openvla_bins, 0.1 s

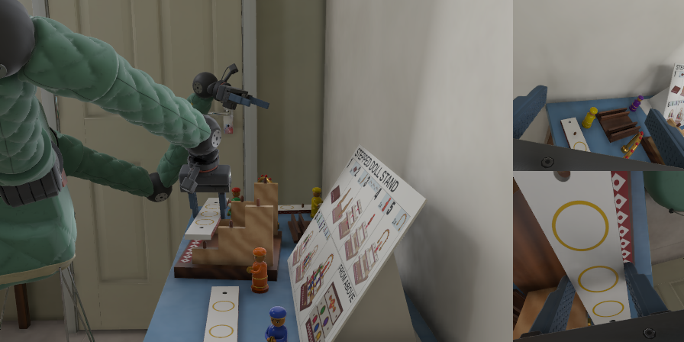R -111 98 1180, 4 85 53, -100 0 8, 54. L 0 -214 1595, 82 36 -44, -48 5 -87, 110. Camera 468, -1 -98 -22

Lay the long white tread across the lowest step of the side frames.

129 129 129 128 128 128 101 128 128 128 128 128 128 255
